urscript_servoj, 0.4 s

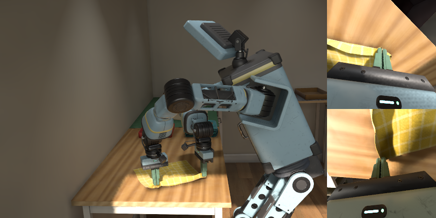R joints 99 -11 -104 99 73 -84 92, 276 125 818, 2 -3 -100, 36 -93 4, 2. L joints 130 29 -139 101 101 -48 172, 482 210 818, -2 0 -100, 93 37 -2, 2. Torso joints 433. Base. Camera 263 1467 1430, 13 -97 -22, -99 -12 -6
servoj([1.7192, -0.1949, -1.8099, 1.7266, 1.2756, -1.4697, 1.6037]) # right
rq_move(251) # right
servoj([2.2678, 0.5127, -2.4343, 1.7582, 1.7582, -0.8345, 3.0067]) # left
rq_move(250) # left
set_torso([0.433])
set_base([0.000, 0.000, 0.0000])

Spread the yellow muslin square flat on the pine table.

servoj([1.7031, -0.2464, -1.8323, 1.6699, 1.2687, -1.4847, 1.6063]) # right
rq_move(255) # right
servoj([2.2529, 0.5283, -2.4477, 1.7628, 1.7328, -0.8183, 3.0097]) # left
rq_move(255) # left
